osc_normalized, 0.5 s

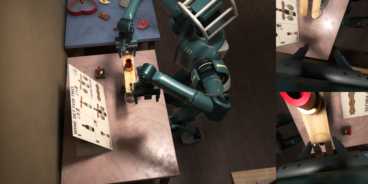R 425 -45 250, -1 0 -100, 100 -9 -1, 67. L 391 290 299, -1 -1 -100, -100 9 1, 86. Base. Camera 537 874 1291, -10 -54 -84, -98 20 -1

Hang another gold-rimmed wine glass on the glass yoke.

[0.000, 0.005, -0.044, 0.000, 0.000, 0.000, -0.11, 0.000, 0.000, 0.000, 0.000, 0.000, 0.000, -0.57, 0.000, 0.000, 0.000]
